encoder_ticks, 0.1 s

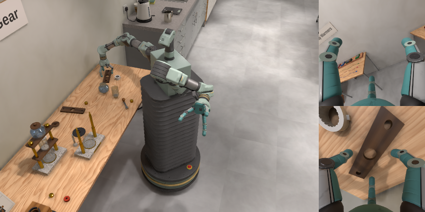R joints 68 83 -103 55 130 -71 13, 298 -734 38, 0 1 -100, 90 -45 0, 99, tips 0 -58 146, 50 29 147, -50 29 147. L joints 139 17 67 144 1 -138 15, 202 624 545, 69 72 -7, 72 -69 0, 142, tips 0 82 147, 71 -41 147, -71 -41 147. Torso joints 373. Base. Camera 777 1409 1500, -32 -68 -66, -90 44 -1
2820,2996,880,2674,3524,1238,2193,99,0,-58,146,50,29,147,-50,29,147,3626,2246,2809,3684,2060,481,2224,142,0,82,147,71,-41,147,-71,-41,147,373,0,0,2048

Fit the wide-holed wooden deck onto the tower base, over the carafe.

2821,2995,880,2675,3522,1238,2195,100,0,-58,146,51,29,147,-49,29,147,3626,2246,2809,3684,2060,481,2224,142,0,82,147,71,-41,147,-71,-41,147,373,0,0,2048
